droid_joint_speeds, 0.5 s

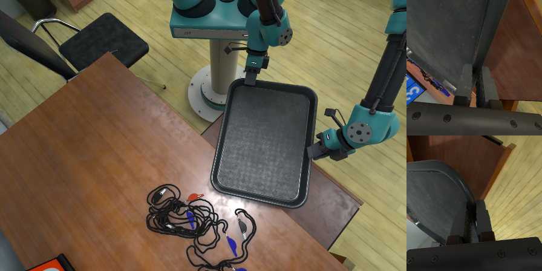R joints -45 53 117 94 -37 -139, 415 114 179, 50 -6 -87, -86 13 -50, 10. L joints 12 45 86 20 41 -31, 680 326 185, 20 -51 -84, 9 86 -50, 11. Camera 900 29 907, -33 -9 -94, -10 99 -6

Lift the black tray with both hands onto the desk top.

[0.33, -0.20, 0.36, -0.51, 0.01, 0.29, 1.00, -0.35, 0.11, 0.04, 0.00, -0.19, 0.24, 1.00]
